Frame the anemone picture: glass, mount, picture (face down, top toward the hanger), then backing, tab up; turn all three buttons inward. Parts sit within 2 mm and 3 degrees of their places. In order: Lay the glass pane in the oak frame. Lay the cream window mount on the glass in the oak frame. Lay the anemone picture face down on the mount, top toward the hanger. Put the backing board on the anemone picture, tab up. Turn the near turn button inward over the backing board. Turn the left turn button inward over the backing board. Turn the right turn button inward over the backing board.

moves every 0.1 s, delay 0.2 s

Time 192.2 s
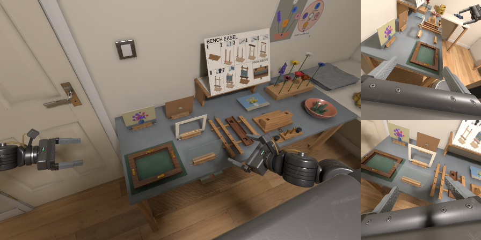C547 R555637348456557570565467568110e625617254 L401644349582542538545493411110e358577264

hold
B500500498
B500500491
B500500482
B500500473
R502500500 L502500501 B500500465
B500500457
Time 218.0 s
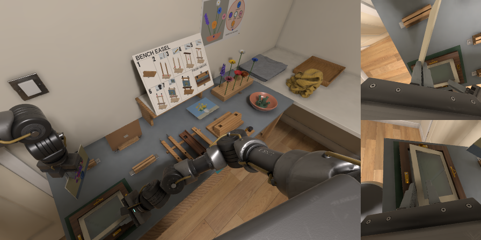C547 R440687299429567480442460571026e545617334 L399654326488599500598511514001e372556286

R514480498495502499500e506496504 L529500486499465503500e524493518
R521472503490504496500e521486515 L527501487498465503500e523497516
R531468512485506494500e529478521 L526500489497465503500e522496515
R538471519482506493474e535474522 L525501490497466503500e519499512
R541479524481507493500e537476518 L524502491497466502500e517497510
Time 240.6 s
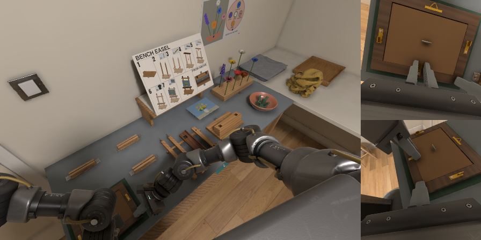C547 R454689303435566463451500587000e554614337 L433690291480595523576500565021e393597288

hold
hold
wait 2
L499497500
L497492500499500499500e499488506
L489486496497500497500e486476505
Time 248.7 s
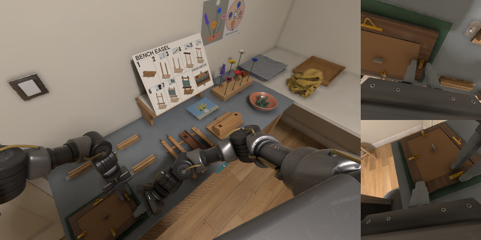C547 R454689303435566463451500587000e554614337 L441689321520595476576501565022e400586298

hold
hold
hold
L498501500500496500500
L498501499500491500500
L497501498500484500500
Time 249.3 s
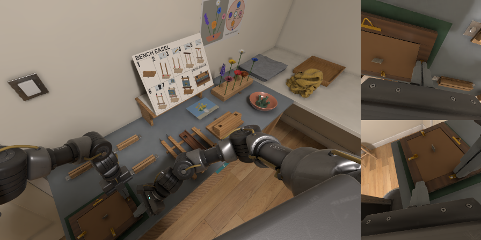C547 R454689303435566463451500587000e554614337 L441690322520595476576500565001e400586298

L497501497500477500500
L497501496500472500500e475506483
L497501496499471500500e476507481
L497501495499470500500
L498501495499470500500
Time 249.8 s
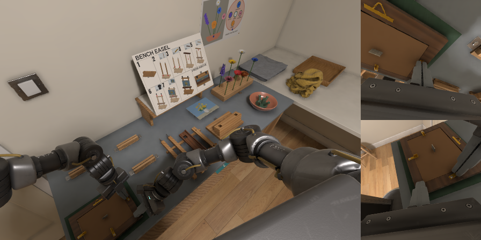C547 R454689303435566463451500587000e554614337 L440690321527595484552500585001e391589291

L498501495499470500500
L499501495499471500500
L499501495499470500500
L500501495499470500500
L500501495499470500500
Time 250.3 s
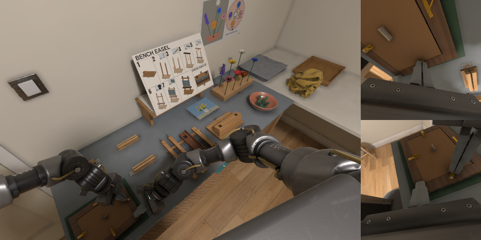C547 R454689303435566463451500587000e554614337 L440690319531595500502500600001e380595280

L501501495499470499500e492510484
L501501495499471499500
L501501496499474500500
L501501497499480500500
L500501498499487500521
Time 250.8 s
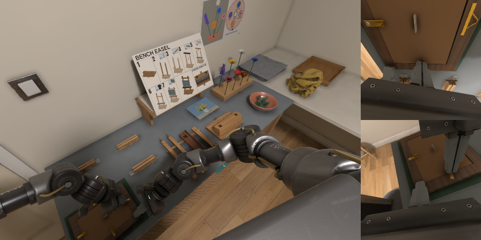C547 R454689303435566463451500587000e554614337 L440690317527595515452500587001e375600272

L500501498499493499500
hold
L500500501500499500500
L500500501
hold
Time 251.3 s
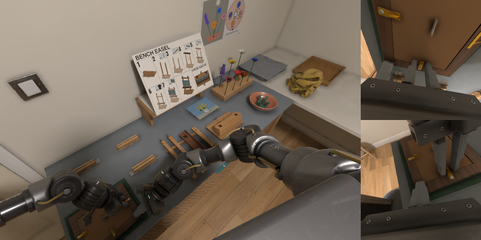C547 R454689303435566463451500587000e554614337 L440690316524595520434501575022e375603269

hold
hold
hold
R502502500 L500496501
R503497500 L500491500
R506487500 L497484496
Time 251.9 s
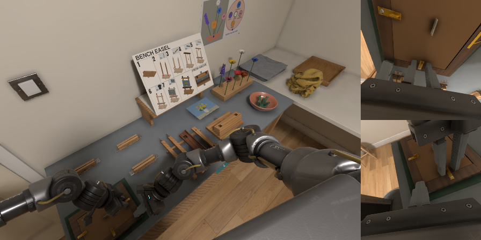C547 R454689303435566463451500587000e554614337 L441690316523595520434500575022e375603269

R511477499500500500540 L492478490500500500538
R522472497500500500540 L486472482
R531471494500500500540 L482471475
R538469494500500500540 L478470470e472477479
R540470493500500500540 L477471468
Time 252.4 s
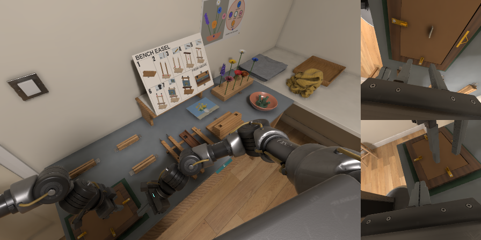C547 R459682302435567463451500587000e561610340 L438681311523595520434500575041e370598266

R538472494500500500531 L477472469
R535475494 L479474471
R527480495 L484480478
R517488497 L490488485
R508495499 L495495494
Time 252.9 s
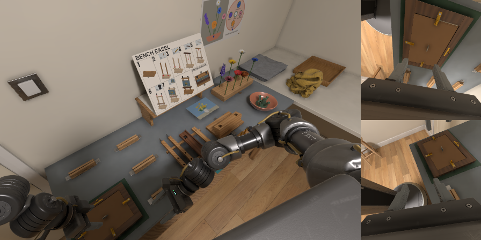C547 R480665299435567464451500587060e581602343 L425664295523595520434500575060e356587254

hold
R500500500
hold
hold
hold
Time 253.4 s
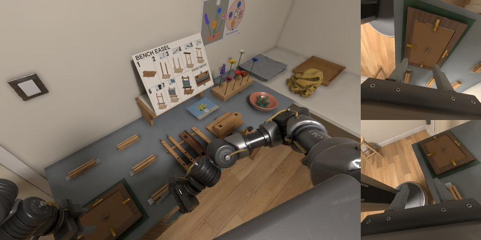C547 R483663298435567464451500587060e586599342 L423662292523595520434500575060e354584250

hold
L500500500
hold
hold
hold
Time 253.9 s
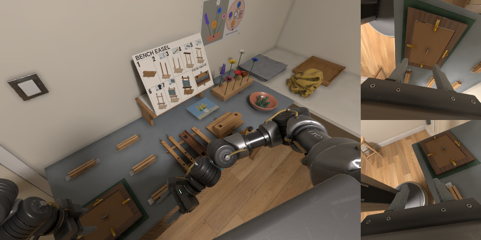C547 R483663298435567464451500587060e586599342 L423662292523595520434500575060e354584250

hold
hold
hold
hold
hold
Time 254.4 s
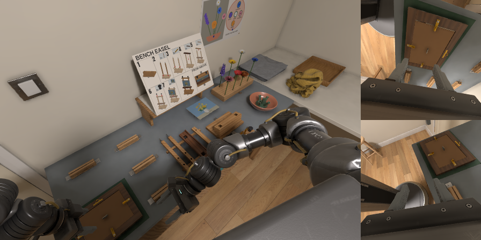C547 R483663298435567464451500587060e586599342 L423662292523595520434500575060e354584250

done
